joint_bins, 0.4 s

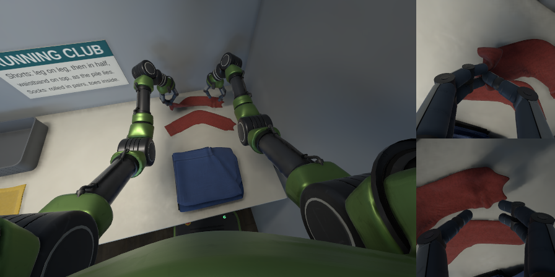R joints -4 46 53 35 -83 113, 744 -119 874, -1 -2 -100, -33 -94 3, 40, tips 0 -29 145, 12 28 147, -12 28 147. L joints -3 40 67 35 -85 122, 722 128 890, 0 0 -100, 44 -90 0, 0, tips 0 4 141, 12 -5 144, -12 -6 144. Torso joints 578. Base. Camera 101 -7 1565, 48 -5 -88, -11 -99 0

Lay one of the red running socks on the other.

127 137 103 128 139 117 108 128 124 128 128 132 128 128 133 128 128 128 128 128 128 128 0 128 128 128 128 128 128 128 128 128 128 128 128 128
